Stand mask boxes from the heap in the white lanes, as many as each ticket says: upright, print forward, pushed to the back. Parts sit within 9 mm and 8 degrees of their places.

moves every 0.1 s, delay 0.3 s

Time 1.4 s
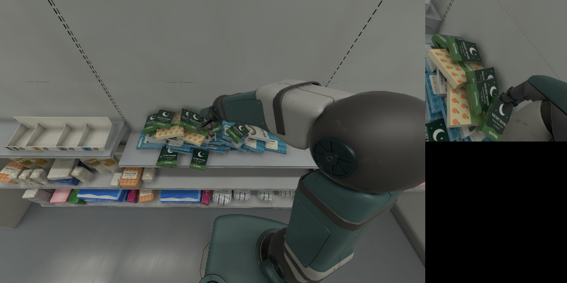C554 R491634365500600500460500592096t515488623i521606624m504606625e536533272 E511554

hold
E508501
E528503
E558506
E590509
E618513
E639515
E652516
E654516
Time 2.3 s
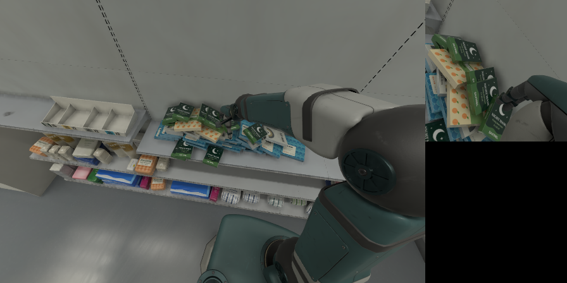C556 R527634362500600500486500599096t515488623i521606624m504606625e545532261 E526555

E647516
E629514
E603511
E570507
hold
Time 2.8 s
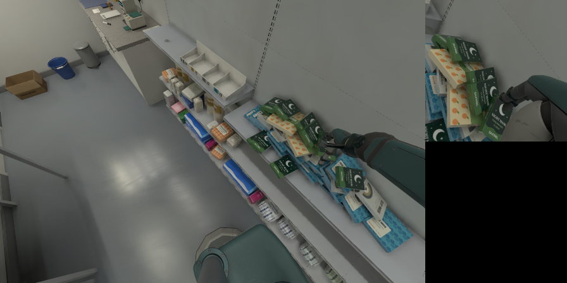C560 R607632310500600500555500584096t515488623i521606624m504606625e554531222 E568560

hold
hold
hold
hold
hold
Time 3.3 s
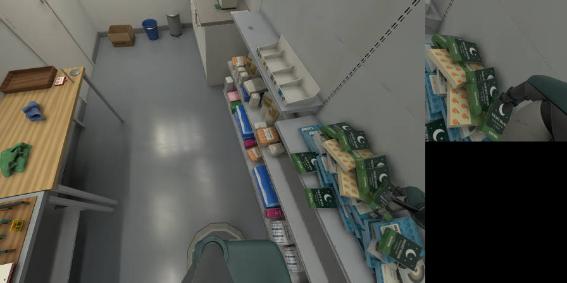C562 R628631264500600500582500557096t515488623i521606624m504606625e546530202 E590562

hold
B500500499
B500500494
B501500486
B502500478
R501500499 B502500471
B503500463
B503500457
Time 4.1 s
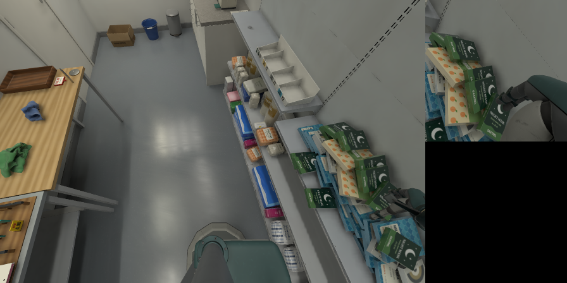C562 R628631263500600500582500557096t515488623i521606624m504606625e547530202 E590562

B504500450
R501500499 B504500445
B504500439
B505500435
B506500429
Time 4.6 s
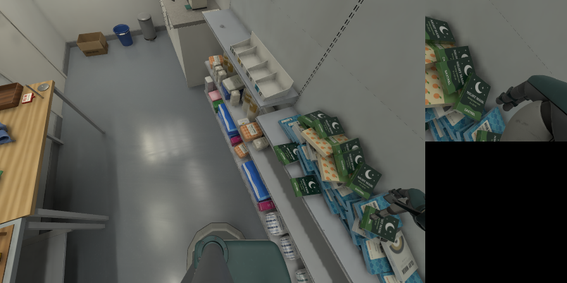C562 R628631263500600500582500557096t515488623i521606624m504606625e547530201 E590562

B506500426
R501500499 B505500422
B506500420
B506499417
B506499416
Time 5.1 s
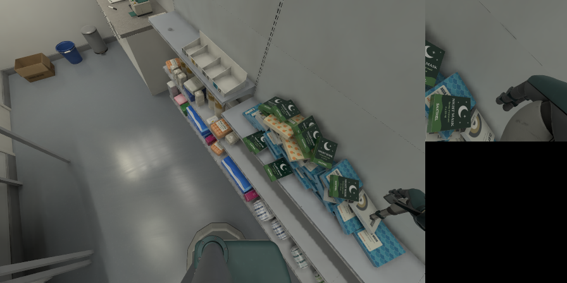C562 R628631263500600500582500557096t515488623i521606624m504606625e547530201 E590562

B506499416
R500500499 B506499416
B506499418
B506499419
B506499422
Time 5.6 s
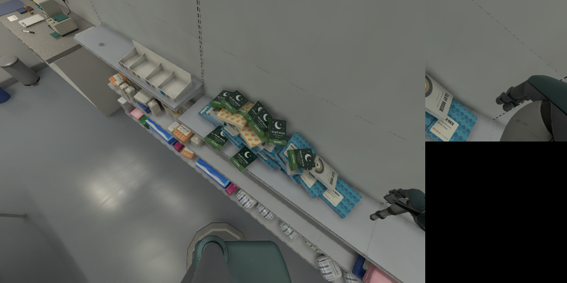C562 R628631263500600500582500557096t515488623i521606624m504606625e547530201 E590562

B506500424
B506500428
B505500432
B504500438
R499500500 B504500443
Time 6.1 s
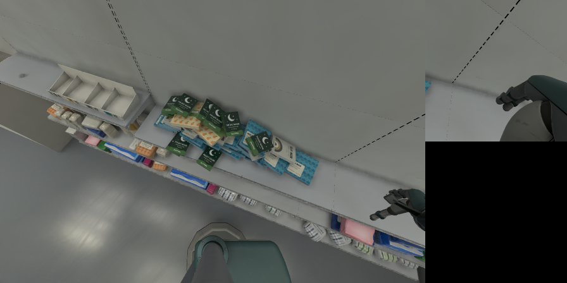C562 R629631263500600500582500557096t515488623i521606624m504606625e547530201 E590562

B504500448
B503500455
B503500461
B503500468
R499499500 B502500475
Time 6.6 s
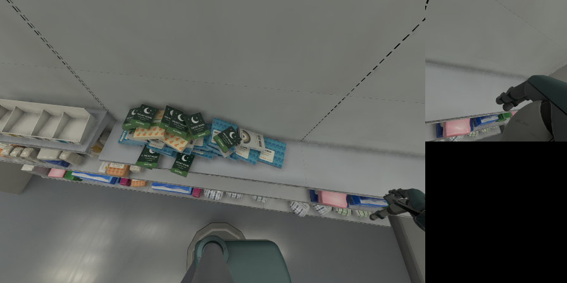C562 R628631263500600500582500557096t515488623i521606624m504606625e546530201 E590562

B501500484
R499500501 B500500491
hold
hold
hold
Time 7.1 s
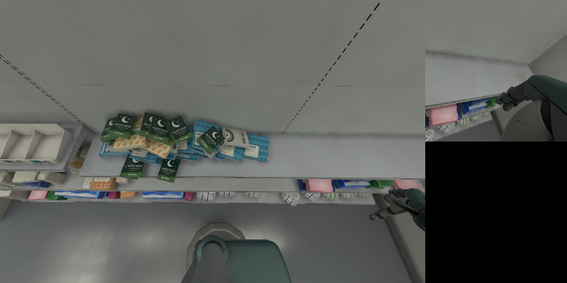C562 R628631263500600500582500557096t515488623i521606624m504606625e546530202 E590562

hold
hold
hold
hold
hold
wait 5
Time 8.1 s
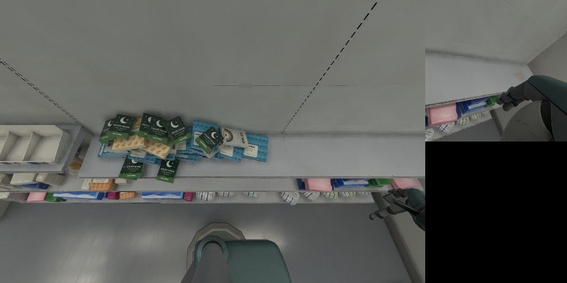C562 R628631264500600500582500557096t515488623i521606624m504606625e546530202 E590562

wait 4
B499500501
B496500501
B492500500
B488500500
B484500500
B481500500
B478500500
B474500500
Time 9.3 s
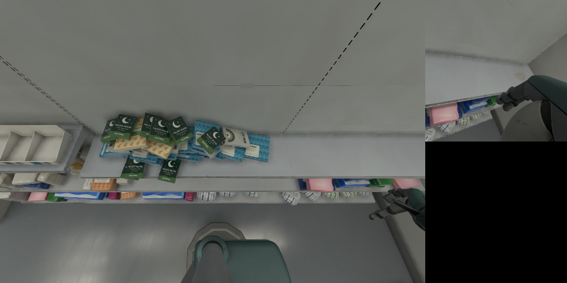C562 R628631264500600500582500557096t515488623i521606624m504606625e546530202 E590562

B470500500
B467500500
B465500500
B461500500
B458500500
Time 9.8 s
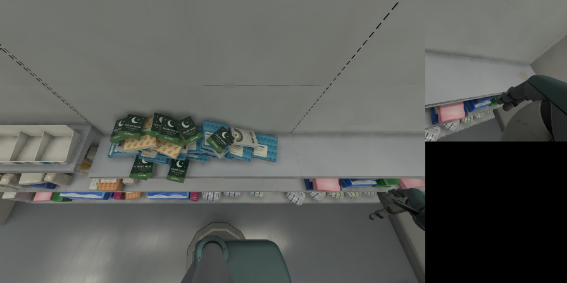C562 R628631264500600500582500557096t515488623i521606624m504606625e544530202 E590562

B455500500
B452500500
B449500500
B447500500
B444500500
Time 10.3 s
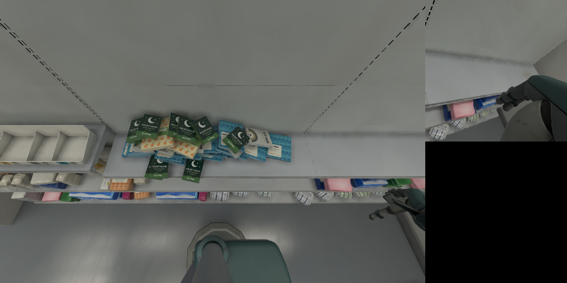C562 R628631264500600500582500557096t515488623i521606624m504606625e546530202 E590562

B441500500
B439500500
B437500500
B436500500
B434500500
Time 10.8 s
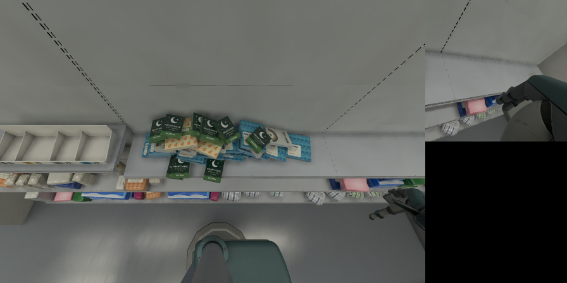C562 R628631264500600500582500557096t515488623i521606624m504606625e546530202 E590562

B432500500
B429500500
B428500500
B427500500
B427500500
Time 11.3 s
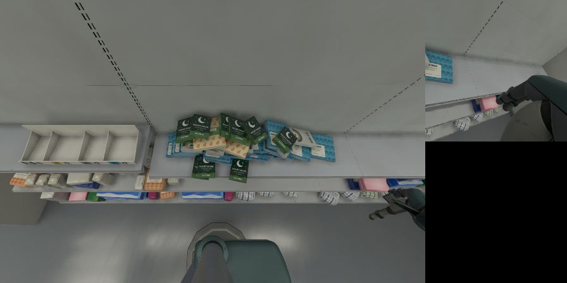C562 R628631264500600500582500557096t515488623i521606624m504606625e542530202 E590562

R500500500 B426500500
B425500500
B424500500
B424500500
B424500500
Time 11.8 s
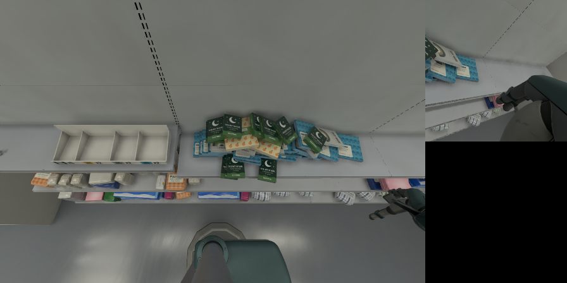C562 R628632264500600500582500557096t515488623i521606624m504606625e542530202 E590562

B424500500
B424500500
B424500500
B425500500
B425500500
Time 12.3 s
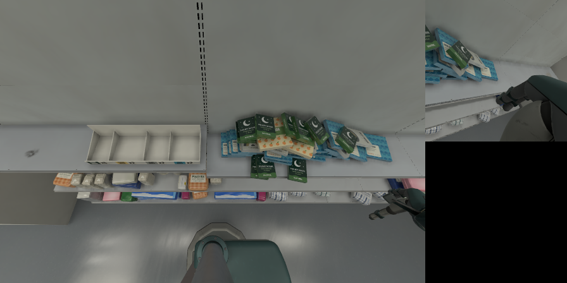C562 R628631264500600500582500557096t515488623i521606624m504606625e546530202 E590562

B426500500
B428500500
B429500500
B430500500
B432500500
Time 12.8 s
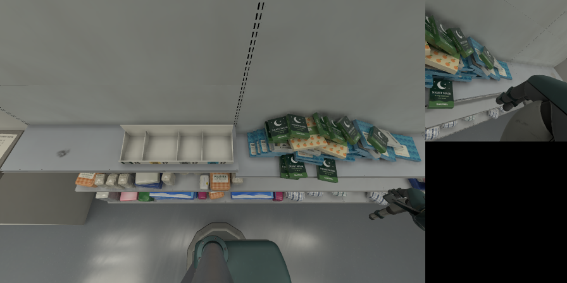C562 R628631264500600500582500557096t515488623i521606624m504606625e546530202 E590562

B433500500
B435500500
B437500500
B440500500
B441500500
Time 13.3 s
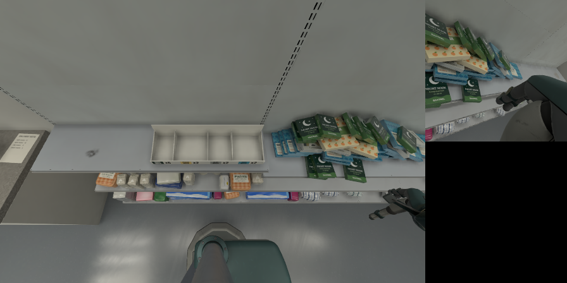C562 R628631264500600500582500557096t515488623i521606624m504606625e546530202 E590562

B443500500
B446500500
B449500500
B452500500
B455500500
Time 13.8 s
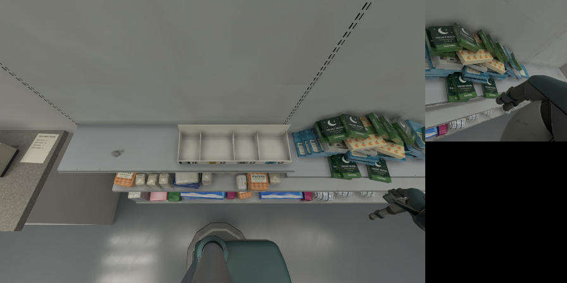C562 R628631264500600500582500557096t515488623i521606624m504606625e544530202 E590562

B458500500
B460500500
B464500500
B467500500
B471500500
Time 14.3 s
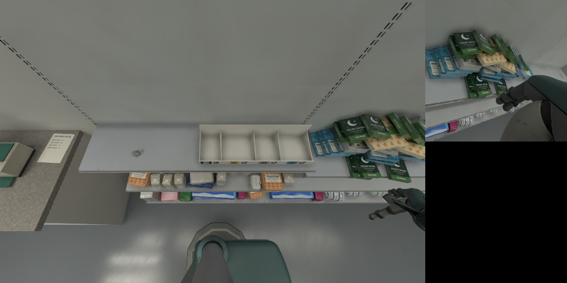C562 R628631264500600500582500557096t515488623i521606624m504606625e544530202 E590562

B474500500
B477500500
B481500500
B485500500
B488500500
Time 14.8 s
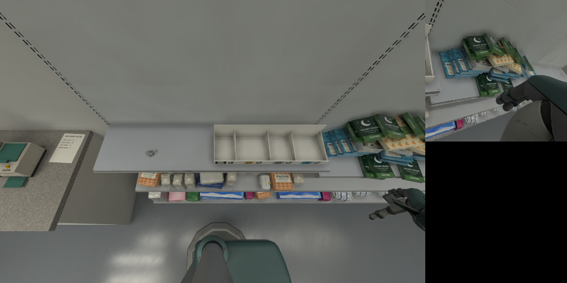C562 R628631264500600500582500557096t515488623i521606624m504606625e545530202 E590562

B491500500
B495500500
hold
hold
R490499510500497501500
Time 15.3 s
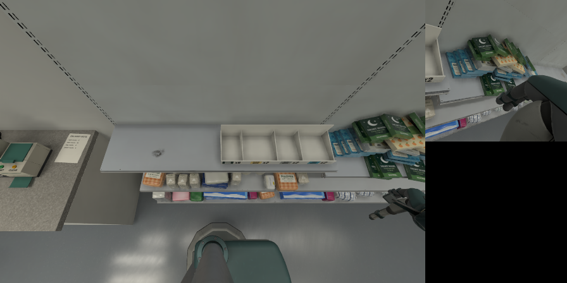C562 R628631264500600500582500557096t515488623i521606624m504606625e546530202 E590562

R477498522499493501500
R466497531499490501500
R459497536498488502500
R454497537498486502500
R449496537498486502500
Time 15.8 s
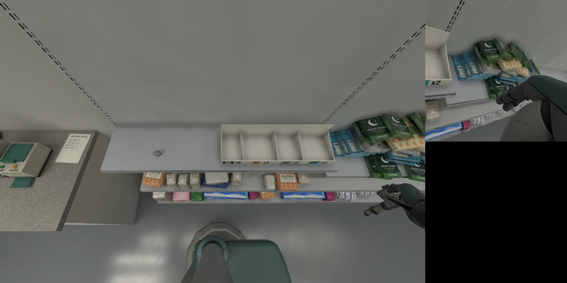C562 R622631270499600499578501562096t515488623i521606624m504606625e544530203 E590562

R445496535498486502500
R443496532498486502500
R441496529498485502500
R439496526498485502500
R437496522498485502500
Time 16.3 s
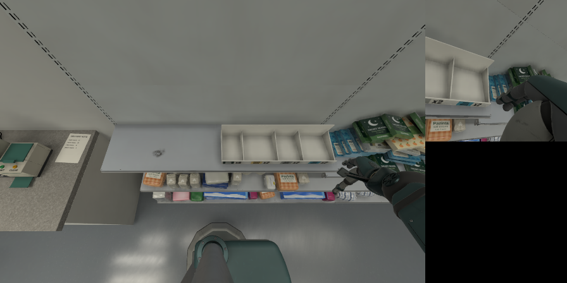C562 R597629288497600495559506580096t515488623i521606624m504606625e538529205 E590562

R436496519497485502500
R435495515497485502500
R436495512498486502500
R439496507498486501500
R444497504498487501500
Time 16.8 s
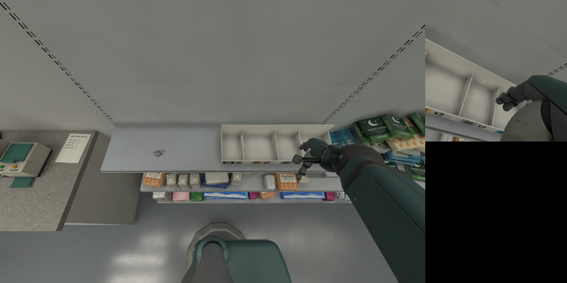C562 R565627299496599488535512593096t515488623i521606624m504606625e532528204 E590562

R452497501498490501500
R461497500498492501500
R476498500499495501500
hold
R497500500
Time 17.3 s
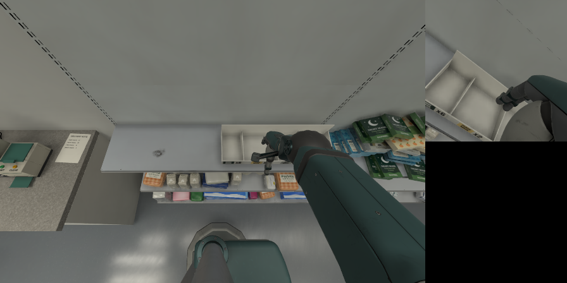C562 R538625301498599484512516598096t515488623i521606624m504606625e529528203 E590562

hold
hold
hold
R499500500
hold
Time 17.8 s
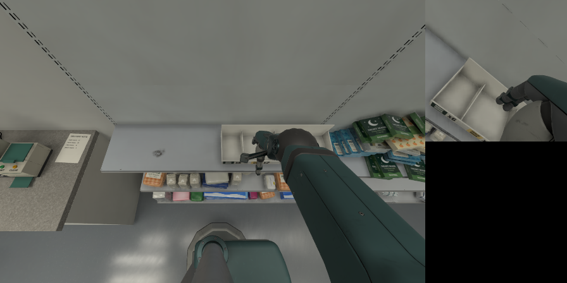C562 R534625301498599483509517598096t515488623i521606624m504606625e528528203 E590562

hold
hold
B508500500
B521500500
B536500500
B548500499
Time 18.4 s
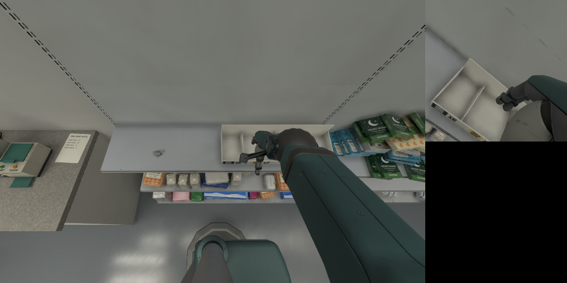C562 R534625301499599483509517598096t515488623i521606624m504606625e529528203 E590562

B556500499
B558500499
B556500499
B549500499
B539500500
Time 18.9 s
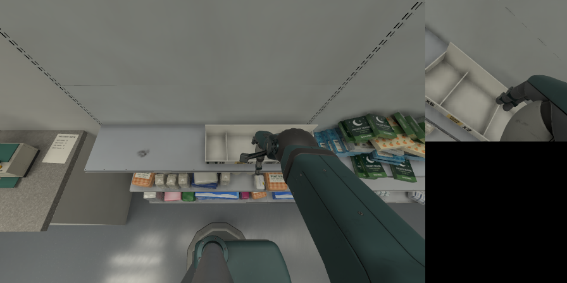C562 R534625301498599483509517598096t515488623i521606624m504606625e528528203 E590562

B526500500
hold
hold
hold
hold
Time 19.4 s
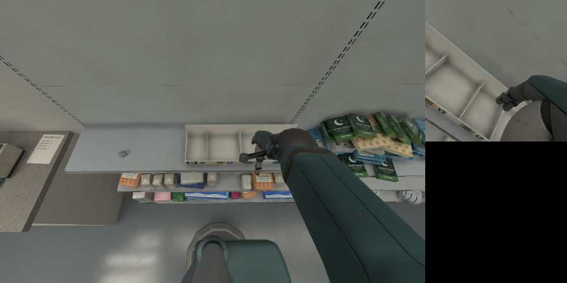C562 R533625301498599483509517598096t515488623i521606624m504606625e527528203 E590562

hold
hold
hold
hold
B504500500
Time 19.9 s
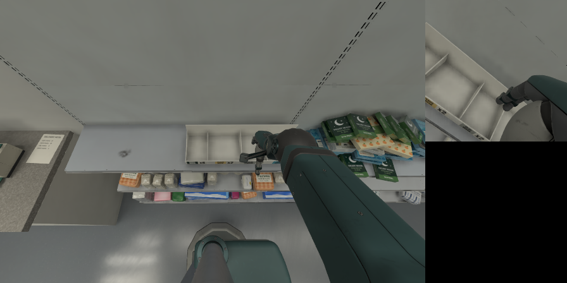C562 R533625301498599483509517598096t515488623i521606624m504606625e528528203 E590562

B514500500
B529500500
B542500499
B552500499
B557500499
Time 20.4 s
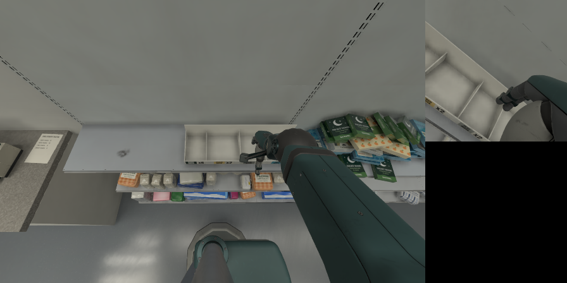C562 R534625301499599483509517598096t515488623i521606624m504606625e530528203 E590562

B558500499
B553500499
B545500499
B532500499
B518500500
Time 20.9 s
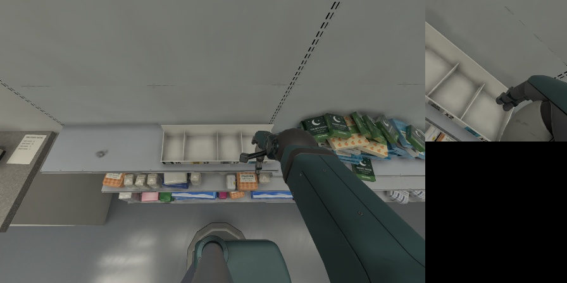C562 R533625301498599483509517598096t515488623i521606624m504606625e525528203 E590562

hold
hold
hold
hold
hold
